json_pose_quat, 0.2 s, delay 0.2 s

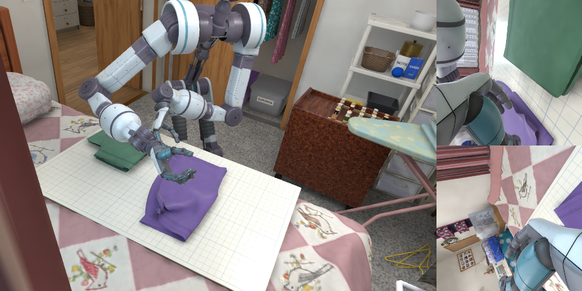R 695 -407 293, 66 59 47, 70 -25 -67, 38, tips 21 29 153, 30 87 154, 6 87 154. L 308 -298 87, 63 41 -66, -49 87 7, 56, tips 21 -20 153, 30 -96 155, 6 -96 154. Base. Camera 1452 -826 978, -67 47 -57, 48 86 14
{"right": {"position": [0.695, -0.407, 0.293], "rotation": [0.612, -0.515, 0.035, -0.600], "gripper": 0.038, "thumb": [0.021, 0.029, 0.153], "index": [0.030, 0.087, 0.154], "middle": [0.006, 0.087, 0.154]}, "left": {"position": [0.308, -0.298, 0.087], "rotation": [0.386, -0.215, 0.887, 0.135], "gripper": 0.056, "thumb": [0.021, -0.020, 0.153], "index": [0.030, -0.096, 0.155], "middle": [0.006, -0.096, 0.154]}, "base": [0.000, 0.000, 0.000]}

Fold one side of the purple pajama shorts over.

{"right": {"position": [0.718, -0.444, 0.308], "rotation": [0.696, -0.341, 0.226, -0.590], "thumb": [0.022, 0.029, 0.153]}, "left": {"index": [0.030, -0.096, 0.154]}}
